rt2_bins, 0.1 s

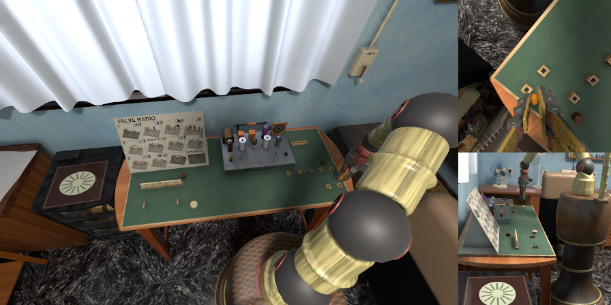R 374 -470 94, 0 0 -100, 79 61 0, 12. Base. Camera 45 168 960, 56 -13 -82, -23 -97 0

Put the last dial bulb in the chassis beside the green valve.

0 140 139 131 130 128 141 254 128 128 128
